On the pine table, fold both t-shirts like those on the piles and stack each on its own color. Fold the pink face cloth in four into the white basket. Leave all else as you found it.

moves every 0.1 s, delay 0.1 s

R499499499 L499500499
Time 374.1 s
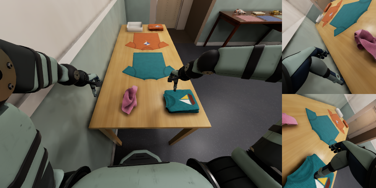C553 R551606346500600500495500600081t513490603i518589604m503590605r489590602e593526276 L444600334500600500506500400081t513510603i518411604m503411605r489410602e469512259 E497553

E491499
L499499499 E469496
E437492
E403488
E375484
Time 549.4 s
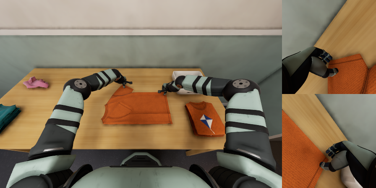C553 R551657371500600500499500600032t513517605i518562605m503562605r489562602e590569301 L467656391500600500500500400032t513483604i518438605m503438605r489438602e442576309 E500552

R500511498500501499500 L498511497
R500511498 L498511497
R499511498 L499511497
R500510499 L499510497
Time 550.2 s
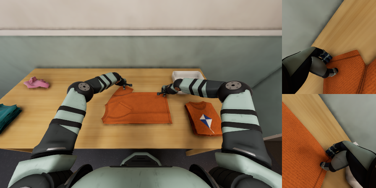C553 R551661372500600500500500600032t512518604i518562605m503562605r489562602e588572303 L467660392500600501500501400032t512483604i518438605m503438605r489438602e443580310 E500552

L499506498
R500505499 Lt500500501m500500501
Rt501499501 L499506497
R500504499 L499505497i499500500
hold
Lm500499500
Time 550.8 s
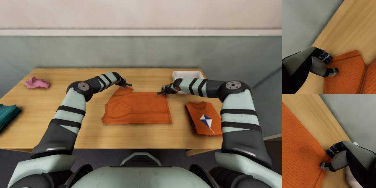C553 R551661372500600500500500600033t512517605i518562605m503562605r489562602e588572303 L467659392500600501500501400032t512483605i517439606m503438605r489438602e442579310 E500552

Rt502500500
hold
Rt501504500i500498500m500497500r500497500 Lt500496500i501504500m500503500r500503500
Rt500505500i500496500m500495500r500495500 Lt500494500i501506500m500505500r500505500
R500504498r500495500 L499505498499500500500i500507500r500505500
Rt501505500i500496500m500495500r500495500 L499505498t500493500i500507500m500505500r500506500
Rt501506500i500496500m500495500r500495500 Lt500493499i500507499m500505500r500506500
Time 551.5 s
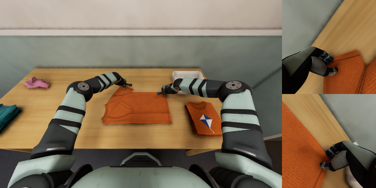C553 R551661371500600500500500600026t512518605i518558605m503557605r489557602e588572303 L467659392500600501500501400022t512479605i518445606m503443605r489443602e442579310 E500552

Ri500496500m500495500r500495500 Li500507499m500505500r500506500
Rt501507499i500496500m500495500r500495500 Lt500493499i500507499m500505500r500506500
Rt501501499i500496500m500495500r500495500 L499504498i500505500m500505500r500506500
R501503500i500496500m500495500r500495500 Li500504500m500505500r500506500
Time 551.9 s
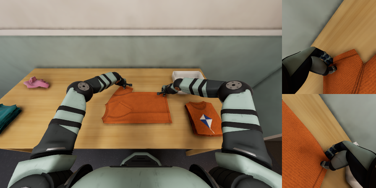C553 R551661371500600500500500600019t512521605i518554605m503551605r489551602e588572303 L467660392500600500500500400011t512474605i518452605m503449605r489450602e442579310 E500552

R501503499i500496500m500495500r500494500 Lt500495500i500504500m500505500r500506500
Ri500496500m500495500r500494500 Lt500495500i500505500m500505500r500506500
R500503499i500496500m500495500r500494500 Lt500495500i500505500m500505500r500506500
R500504499i500496500m500495500r500494500 Lt500493499i500505499m500505500r500506499
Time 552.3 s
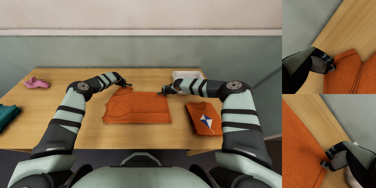C553 R551661371500600500500500600014t513521604i518549605m503545605r489544603e588572303 L467659392500600500500500400003t512471605i518456606m503455605r489457603e442579310 E500552

Ri500495500m500495500r500495500 Lt500492499i500506498m500505500
Ri500495500m500495500 Lt500497499m500506499
Ri500495500m500496500 Lt501493498i499503499m500502499
Ri500495499 Lt502484495i499508497m500503498
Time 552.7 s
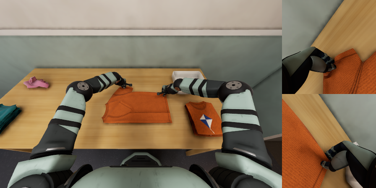C553 R551661371500600500500500600008t512521604i518543606m503539606r489539603e588572303 L467659392500600500500500400000t512471605i518458605m503459606r489462602e442579310 E500552

Ri500495499 Lt503476491i498512495m501505497
Rt501509499i499497499m500498499 Lt503474489i498513494m501506497
Rt501517496i499494497m501496497 Lt503474489i497514494m501507497
Rt502524493i499490495m501494496
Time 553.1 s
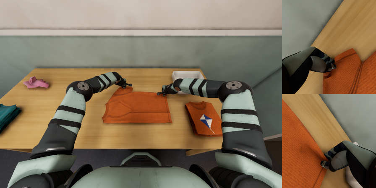C553 R551661371500600500500500600001t513524604i517539604m503537605r489539603e588572303 L467659392500600500500500400000t512469605i519459605m504458605r489462602e442579310 E500552

hold
Lt503474489m500507496
hold
R501504499i502489495
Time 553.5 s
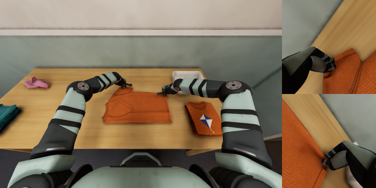C553 R551661371500600500500500600000t512526603i515540604m504537605r489539603e588572303 L467659392500600500500500400000t512469605i519459605m503459605r489462602e442579310 E500552

Rt502520493
L499505499
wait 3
L499504498
R500505500
Lt503474489
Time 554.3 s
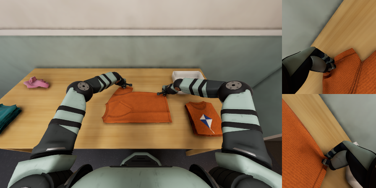C553 R551661371500600500500500600000t512527604i515540605m504537605r489539603e588572303 L467659392500600500500500400000t512469605i519459605m503460605r489462602e442579310 E500552

R501504499
hold
L499505499
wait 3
R500502499 L499501498
R501500499 L499496498
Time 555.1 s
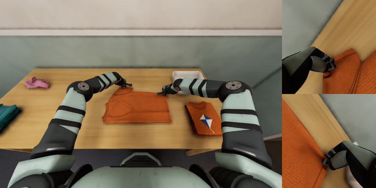C553 R551661371500600500500500600000t512527603i515540605m504538605r489539603e588572303 L467659392500600500500500400000t512469605i519459605m503460605r489462602e442579310 E500552

R501497498 L499489497
R501494497 L500481495
R501491496 L500475492t503474489
R500490496501500500500 L499475489
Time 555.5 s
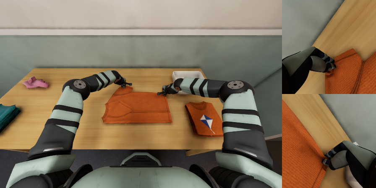C553 R551659370500600500500500600000t512527604i515540605m504538605r489539603e589570301 L467653389500600500500500400000t512469605i519459605m503460605r489462602e439572308 E500552

R500491495502500500500 L500476486501500500500
R499492494502500500500 L500478484501500500500
R500493493503500500500 L500480482502500500500
R500493492 L499481480
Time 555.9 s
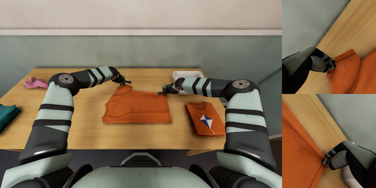C553 R551657368500600502500498600000t512527604i515540605m504538605r489539603e591568300 L467645384500600501500501400000t512469605i519459605m503460605r489462602e433564306 E500552

R500494492502500500500 L499484479502500500500
R499494492503500500500 L500486478
R500495492503500500500 L500488477502500500500
R500495492503500500500 L500488476e486493493
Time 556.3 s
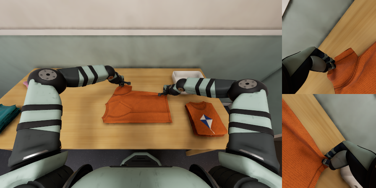C553 R551654366500600506500494600000t512527604i515540605m504538605r489539603e594566298 L467639376500600504501504400000t512469605i519459605m503460605r489462602e427557302 E500552

R500496492 L499490475502500500500e487493493
R500496491502500500500 L499491474502500500500e489492493
R500497491503500500500 L499493474e490493493
R500498491503500500500 L500495474502500500500
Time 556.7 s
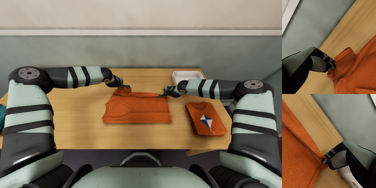C553 R552653362500599510500490599000t512527604i515540605m504538605r489539603e596566297 L467635364500600507501507400000t512469605i519459605m503460605r489462602e421554299 E500552

R500500492502500500500 L500499474
R500500492502500500500 L500502474501500500500
R500501491502500500500 L500505475501500500500
R500501492502500500500 L500508475
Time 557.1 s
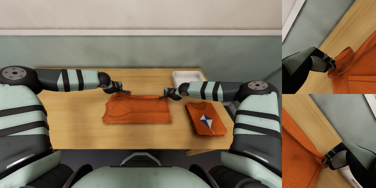C553 R552653360500599513500487599000t512527604i515540605m504538605r489539603e598566296 L467635354500600509501509400000t512469605i519459605m503460605r489462602e418552297 E500552

R500503491502500500500 L500511475501501500500
R500503492502500500500i501487494 L500512475
R500503492502500500500 L500513476501500500500
R500503493502500500500 L500513478
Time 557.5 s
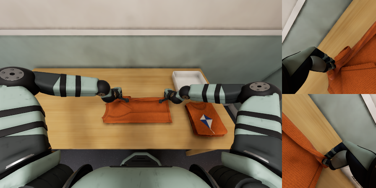C553 R552654357500599516500484599000t513527604i516540605m504538605r489539603e599567295 L467640346500599510500510401000t512469605i519459605m503460605r489462602e417553297 E500552

R500504493t502519493 L500515479501500500500
R500504493502500500500 L500516481501500500500e503512506
R500503493 L500518482e504514507
R499504493 L500518483501500500500e505515507
